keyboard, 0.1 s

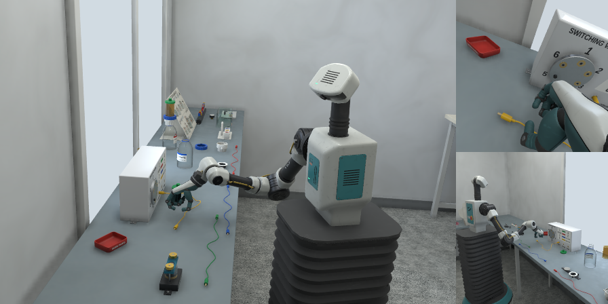R -157 841 1710, -7 96 -28, -98 0 21, 14, tips 17 27 106, 18 67 108, 6 44 74, -10 40 66, -21 39 60. Base. Camera 896, 2 32 95, 100 -5 0

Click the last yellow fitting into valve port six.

> a1 f11 s10
